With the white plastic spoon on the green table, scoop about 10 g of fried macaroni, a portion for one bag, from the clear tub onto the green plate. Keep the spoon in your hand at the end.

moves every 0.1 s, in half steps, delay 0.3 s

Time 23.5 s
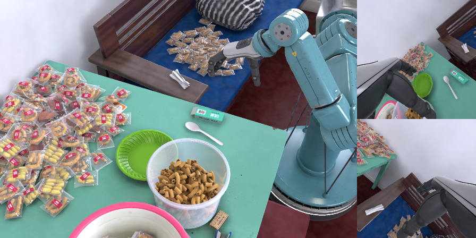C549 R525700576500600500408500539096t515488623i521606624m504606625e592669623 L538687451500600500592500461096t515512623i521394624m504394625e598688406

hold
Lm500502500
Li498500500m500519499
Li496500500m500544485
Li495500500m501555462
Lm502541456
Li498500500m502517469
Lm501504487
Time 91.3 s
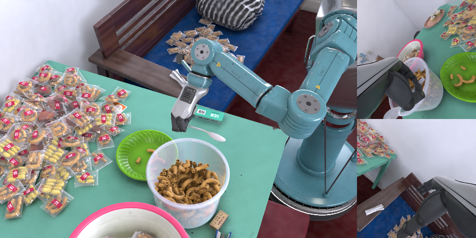C549 R525700576500600500408500539096t515488623i521606624m504606625e592669623 L506722438505600496556500583000t520461606i520450606m507455562e573685415

L534578549518526485500
L525588538520520484500
L521594532518516483500
L516592527518514483500
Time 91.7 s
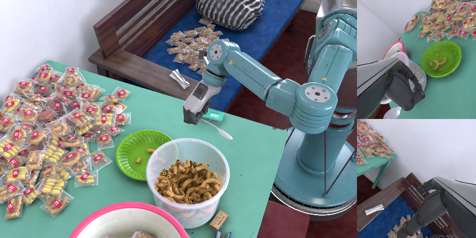C549 R525700576500600500408500539096t515488623i521606624m504606625e592669623 L516733451513599501574490567000t520461606i520450606m507455562e577677413

L515590524517514482500
L513580519513510487500
L508562513509506492500
L503546505t499481485i503513493
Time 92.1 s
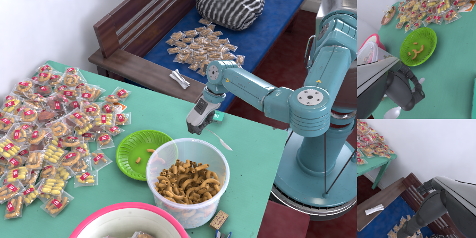C549 R525700576500600500408500539096t515488623i521606624m504606625e592669623 L521752458526596512579472555000t520461606i520450606m507455562e577680414

L500540500
L500530500
L500514500
hold
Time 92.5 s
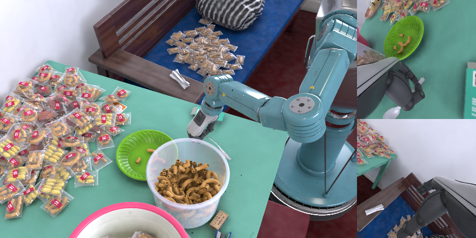C549 R525700576500600500408500539096t515488623i521606624m504606625e592669623 L522764461531594515579465550000t519461607i519450607m507455562e575687414

hold
hold
Lt500485489i502510494
Lt500495496i501504498
Lt500501500i500500501
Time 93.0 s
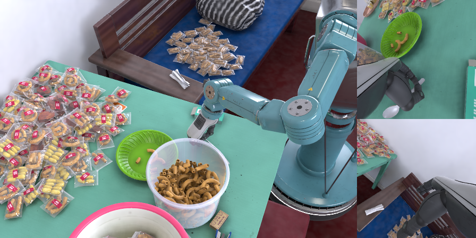C549 R525700576500600500408500539096t515488623i521606624m504606625e592669623 L523767461531594515579465550000t519461607i519450607m507455562e575689415

Lt500501500i499499501
Lt500501499i499498500
Lt500501499i499497500
Lt500505499i499493499m500500502
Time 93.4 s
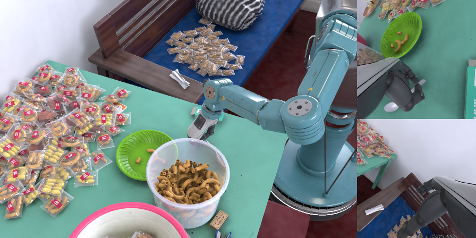C549 R525700576500600500408500539096t515488623i521606624m504606625e592669623 L523767461531594515579465551000t518463607i520450607m507455562e575689415

Lt500509500i499487500m500503504
Lt499508501m499501506
Lt499504500m499500506
Li499498500m500500506
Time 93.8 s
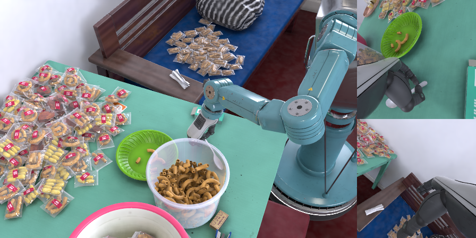C549 R525700576500600500408500539096t515488623i521606624m504606625e592669623 L523767461531594515579466551000t518464606i519447608m507455562e575689415

Lm500500505
Lm500500504
hold
Lm500500501
